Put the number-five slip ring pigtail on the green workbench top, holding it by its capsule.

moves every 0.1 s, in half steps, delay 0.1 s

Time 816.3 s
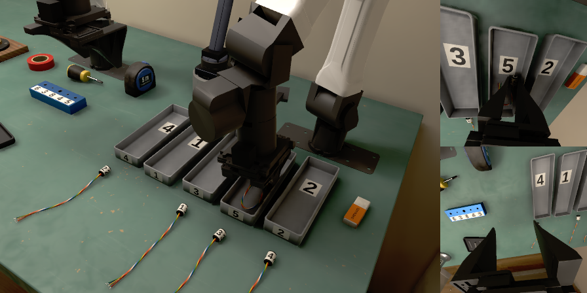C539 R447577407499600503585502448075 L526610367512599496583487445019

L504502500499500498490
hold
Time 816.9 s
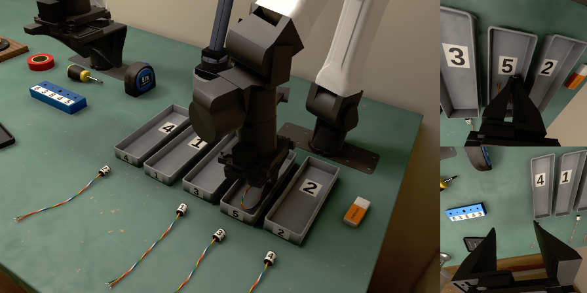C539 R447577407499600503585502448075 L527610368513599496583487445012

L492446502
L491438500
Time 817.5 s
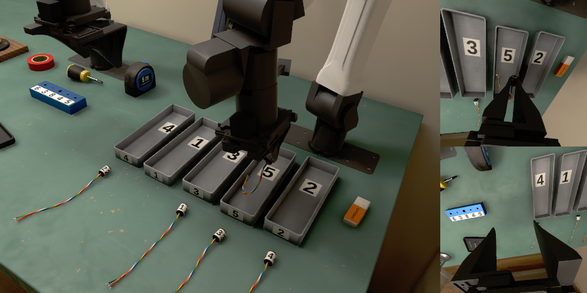C539 R447577407499600503585502448075 L524596367513599496582487445012

hold
L496496500
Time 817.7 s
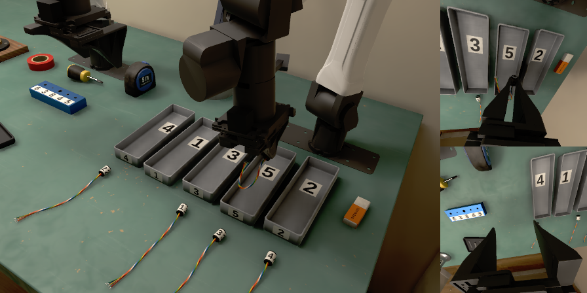C539 R447577407499600503585502448075 L524595367513599496582487445012

hold
hold
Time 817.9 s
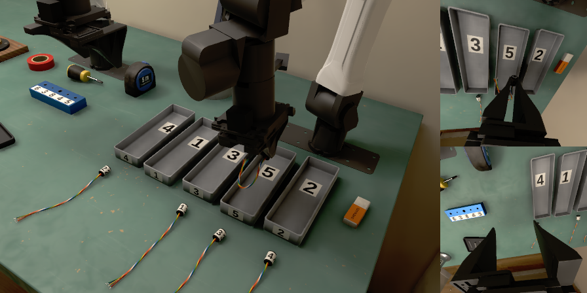C539 R447577407499600503585502448075 L524595367513599496582487445012

hold
hold
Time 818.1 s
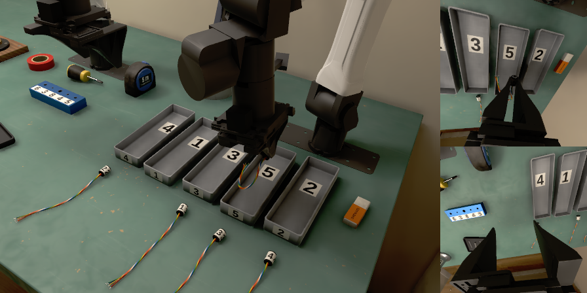C539 R447577407499600503585502448075 L524595367513599495582487445012

L468496493503500501500
L435494484503500503500
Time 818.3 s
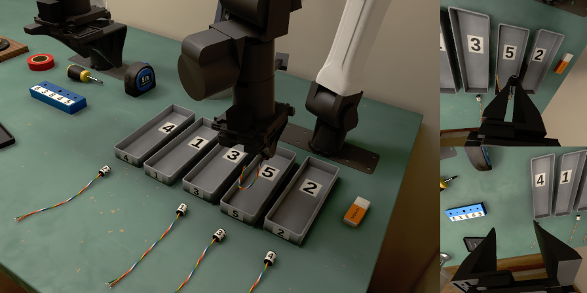C539 R447577407499600503585502448075 L523595367513599496583487445012

L401496473503500507500
L387500471504500509500
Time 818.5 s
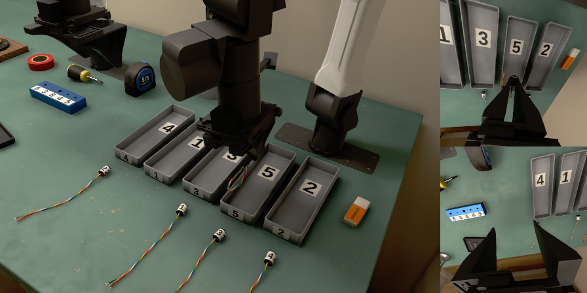C539 R447577407499600503585502448075 L516594365512599497583489445012

L380502470507498510500
L381502472507498510500
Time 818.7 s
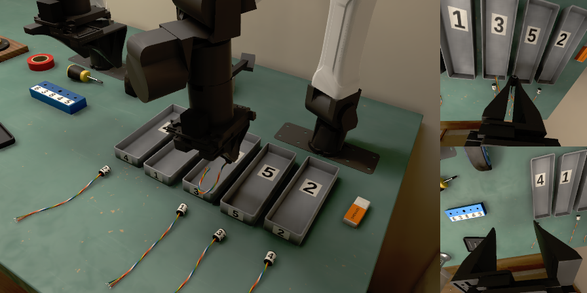C539 R447577407499600503585502448075 L505594362509600498583492445012

L384502472506500508500
L386504473506500508500
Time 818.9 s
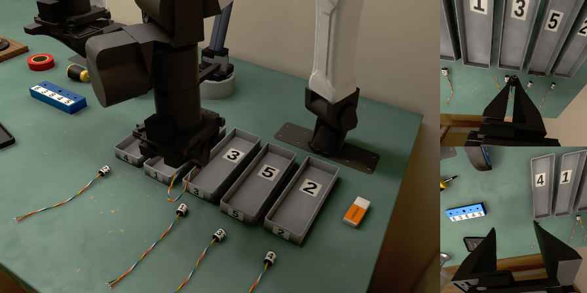C539 R447577407499600503585502448075 L494594359505600500584496445012

L395524474506500508500
L409548476505500506500
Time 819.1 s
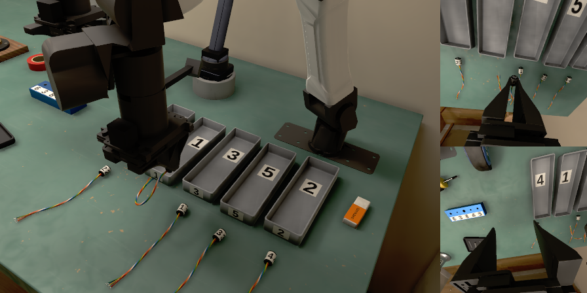C539 R447577407499600503585502448075 L484594356502600502584499445012

L440568486
L469572495503500501500
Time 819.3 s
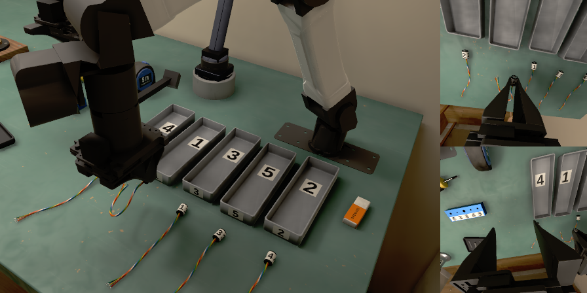C539 R447577407499600503585502448075 L476599354500600503583502445012

L488554499
L495534503
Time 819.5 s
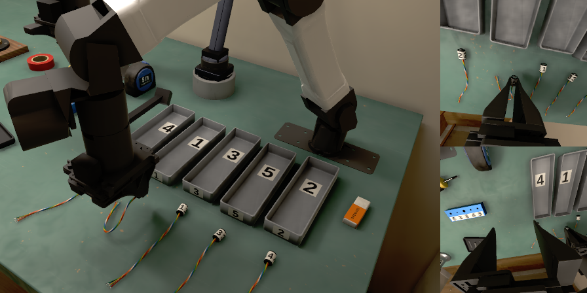C539 R447577407499600503585502448075 L474607353500600504584502445012

L496522506
L500516504
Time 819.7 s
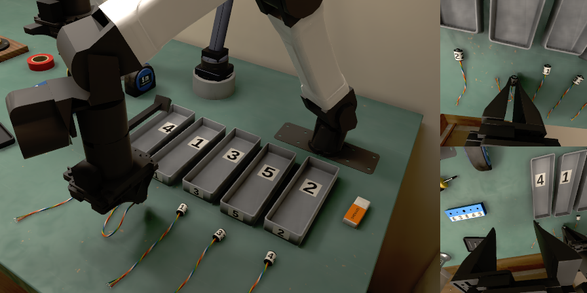C539 R447577407499600503585502448075 L473608353499600503583502445012

hold
hold
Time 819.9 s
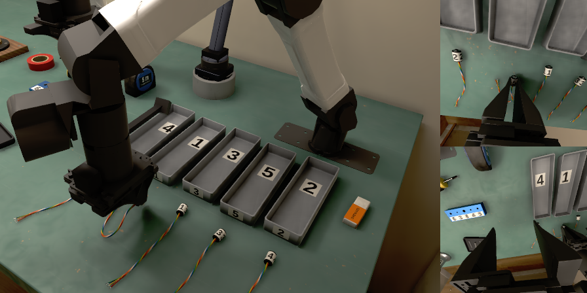C539 R447577407499600503585502448075 L473609353499600503583502445012

hold
L500516504
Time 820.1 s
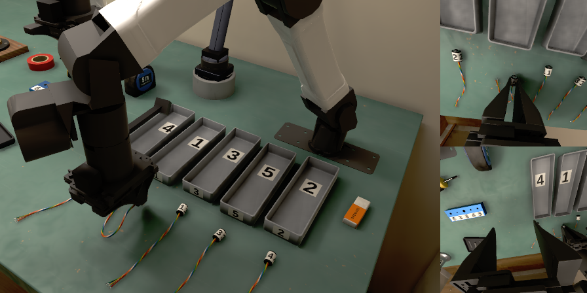C539 R447577407499600503585502448075 L473609353499600503583502445012

L500524504
L501526506
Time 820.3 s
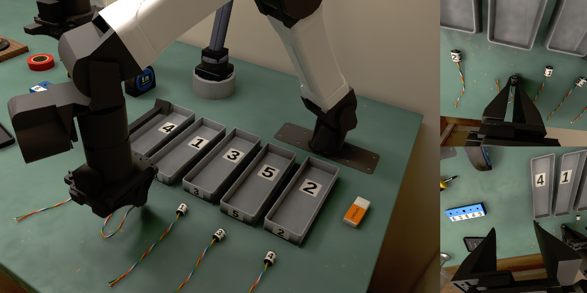C539 R447577407499600503585502448075 L473610353500600503583502445012

L499518507
hold
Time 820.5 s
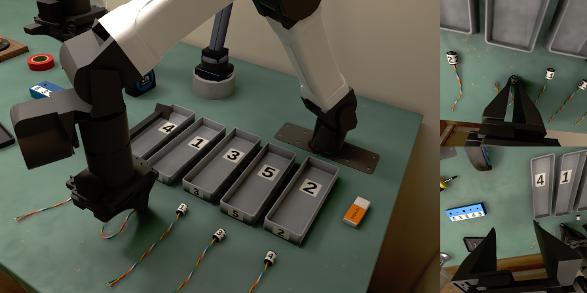C539 R447577407499600503585502448075 L473611353500600504583502445012

hold
L500512504502500499515
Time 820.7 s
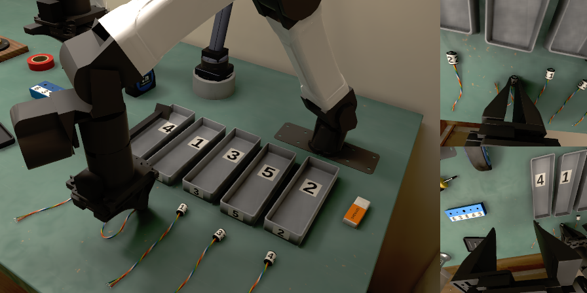C539 R447577407499600503585502448075 L473611353500600504583502445012

hold
hold
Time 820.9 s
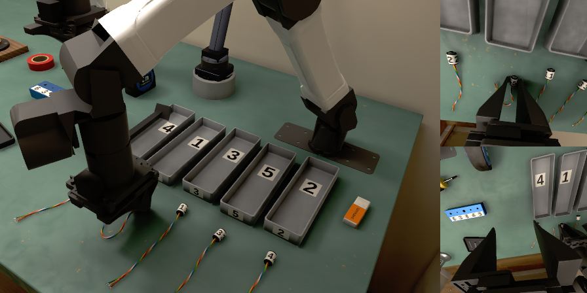C539 R447577407499600503585502448075 L474612353500600504584502445026

hold
L498502505
L500486504
